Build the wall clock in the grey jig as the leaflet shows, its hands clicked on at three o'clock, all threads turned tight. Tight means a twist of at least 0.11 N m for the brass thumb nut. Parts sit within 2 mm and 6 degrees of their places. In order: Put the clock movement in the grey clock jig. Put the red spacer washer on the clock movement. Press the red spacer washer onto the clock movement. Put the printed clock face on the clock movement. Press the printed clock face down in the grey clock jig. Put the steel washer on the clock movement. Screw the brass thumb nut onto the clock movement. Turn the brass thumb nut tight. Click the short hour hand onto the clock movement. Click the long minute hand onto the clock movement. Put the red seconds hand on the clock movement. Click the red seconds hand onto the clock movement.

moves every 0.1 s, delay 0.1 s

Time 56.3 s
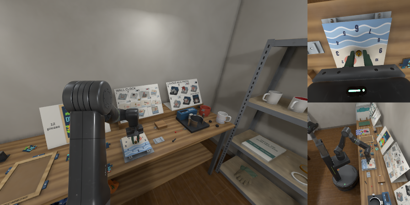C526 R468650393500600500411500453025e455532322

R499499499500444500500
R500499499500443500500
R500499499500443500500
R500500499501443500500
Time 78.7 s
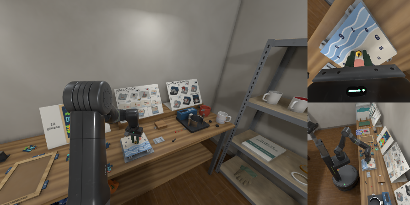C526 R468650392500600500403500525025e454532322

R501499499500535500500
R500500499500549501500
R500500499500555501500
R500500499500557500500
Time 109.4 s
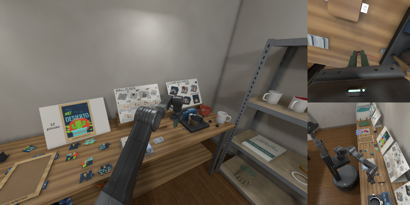C526 R543641427500600501575500567011e493569350

R443493474500539500500
R442499473500544501500
R444502474500547501500
R446502475499548501500
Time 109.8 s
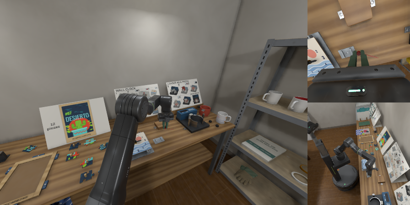C526 R519638416500600501599500512011e480549339

R446501475499548501500
R446501475500548501500
R445501474500548500500
R444501474500547500500
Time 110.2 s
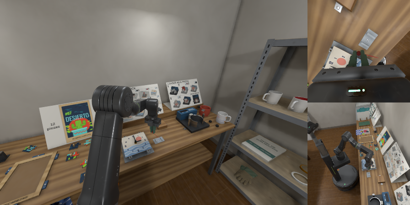C526 R496639405500600500582500443011e468538329

R445502475500542501500
R449501476500536501500
R460501481500526501500
R473500487500516501500
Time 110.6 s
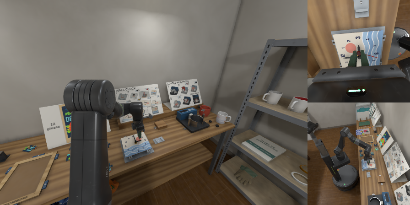C526 R473640395501600500537500407011e458531320

R487500493
R496499497500502500500
R500499499
hold
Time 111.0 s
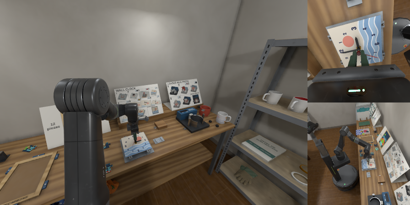C526 R468640393500600500527500404011e455529317

R500500499
R501503499
R501506499
R500507500
R500506500
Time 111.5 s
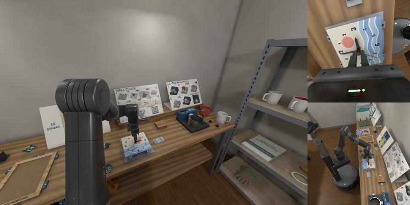C526 R468642393500600500527500404011e455529318

R500503499
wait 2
R500500499
R500502499
R500504499
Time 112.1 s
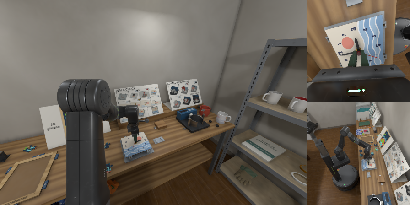C526 R468644393500600500527500404011e455530319

R500507499
R500510499
R500512499
R500513499
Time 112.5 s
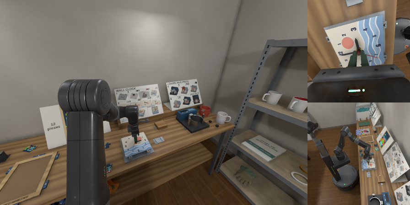C526 R468644393500600501528501404011e455530320

hold
R500508499
R500503499
R500502499
hold
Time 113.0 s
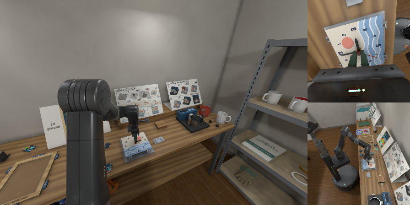C526 R468644393500600500527500404011e455530319

hold
R500499499
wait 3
R499499499500500500510
R499500499500500500508
R500500499
hold
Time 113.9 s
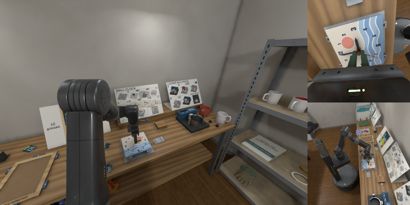C526 R468644393500600500527500404021e455530319

hold
hold
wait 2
R499494499
R499490499
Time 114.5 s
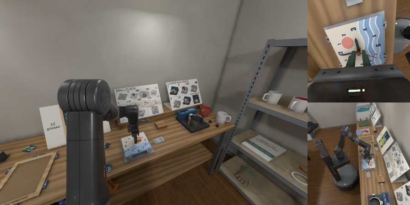C526 R468644393500600500527500404019e455530319

hold
R500498499
R500499499
hold
R500499499500500500487
hold
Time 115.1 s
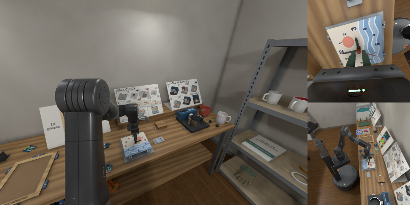C526 R468641393500600500527500404019e455529318

hold
hold
hold
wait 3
R500502499
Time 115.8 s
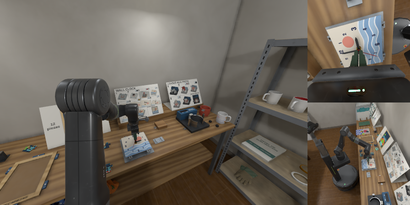C526 R468641393500600500527500404003e455529318

R500504498
R500508498
R500511499
R500515499
